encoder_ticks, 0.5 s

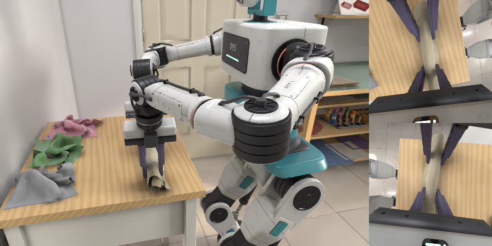R joints 77 17 -84 97 -97 80 -8, 415 38 830, -3 25 -97, 100 -5 -4, 33. L joints 80 46 -86 110 88 -81 -29, 421 144 829, -3 -17 -98, -100 5 2, 34. Torso joints 304. Base. Camera 471 789 1270, -19 -89 -41, -98 21 0
2928,2247,1097,3155,942,2963,1954,33,2959,2569,1069,3296,3054,1126,1713,34,304,0,0,2048

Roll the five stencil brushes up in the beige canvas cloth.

2949,2223,1133,3075,1038,3020,1907,26,2986,2537,1093,3221,3146,1054,1680,29,304,0,0,2048
